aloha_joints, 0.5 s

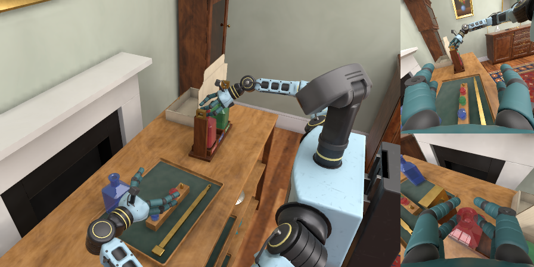R joints 55 90 -57 96 -59 37 -128, 595 -420 237, 73 40 -55, 47 -88 -1, 22, tips 19 -19 131, 19 19 131, -19 19 131, -19 -20 131. L joints 39 43 -27 88 134 -79 5, 511 120 277, -11 -99 -8, -97 12 -21, 112, tips 19 66 131, 19 -66 131, -19 -66 131, -19 66 131. Torso joints 690. Base. Camera 133 666 937, 33 -75 -58, -91 -42 2
[0.675, 0.755, -0.472, 1.539, 2.346, -1.384, 0.080, 1.00, 0.019, 0.066, 0.131, 0.019, -0.066, 0.131, -0.019, -0.066, 0.131, -0.019, 0.066, 0.131, 0.962, 1.570, -0.994, 1.678, -1.026, 0.640, -2.239, 0.20, 0.019, -0.019, 0.131, 0.019, 0.019, 0.131, -0.019, 0.019, 0.131, -0.019, -0.020, 0.131, 0.690, 0.000, 0.000, 0.000]

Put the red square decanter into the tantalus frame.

[0.673, 0.756, -0.471, 1.541, 2.347, -1.384, 0.079, 1.00, 0.019, 0.066, 0.131, 0.019, -0.066, 0.131, -0.019, -0.066, 0.131, -0.019, 0.066, 0.131, 0.942, 1.571, -1.007, 1.696, -1.049, 0.590, -2.215, 0.20, 0.019, -0.019, 0.131, 0.019, 0.019, 0.131, -0.019, 0.000, 0.124, -0.019, 0.000, 0.123, 0.690, 0.000, 0.000, 0.000]
